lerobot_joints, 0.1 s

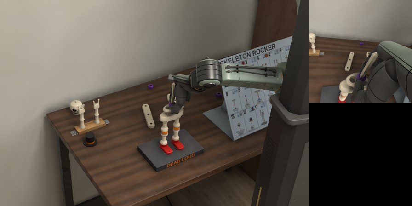R joints -87 -19 121 -39 -93 102, 231 299 193, 7 29 -95, 97 -25 -1, 10, tips 23 35 129, 24 75 131, 8 53 80, -13 50 71. Torso joints 775. Base. Camera -1049 776 1216, 76 -25 -60, -28 -96 3
{"j1.pos": -87.3, "j2.pos": -18.8, "j3.pos": 121.1, "j4.pos": -39.3, "j5.pos": -93.0, "j6.pos": 102.2, "grip.pos": 9, "thumb_x.pos": 22.6, "thumb_y.pos": 34.7, "thumb_z.pos": 128.6, "index_x.pos": 23.8, "index_y.pos": 74.7, "index_z.pos": 130.7, "middle_x.pos": 8.2, "middle_y.pos": 53.1, "middle_z.pos": 79.8, "ring_x.pos": -13.3, "ring_y.pos": 50.0, "ring_z.pos": 71.0, "t1.pos": 774.6, "forward.pos": 0.0, "left.pos": 0.0, "turn_left.pos": 0.0}

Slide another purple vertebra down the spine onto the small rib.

{"j1.pos": -87.3, "j2.pos": -18.8, "j3.pos": 121.1, "j4.pos": -39.3, "j5.pos": -93.0, "j6.pos": 102.3, "grip.pos": 12, "thumb_x.pos": 22.6, "thumb_y.pos": 30.7, "thumb_z.pos": 129.6, "index_x.pos": 22.8, "index_y.pos": 77.7, "index_z.pos": 130.7, "middle_x.pos": 8.2, "middle_y.pos": 52.9, "middle_z.pos": 80.4, "ring_x.pos": -13.3, "ring_y.pos": 49.9, "ring_z.pos": 71.7, "t1.pos": 774.5, "forward.pos": 0.1, "left.pos": 0.0, "turn_left.pos": 0.0}
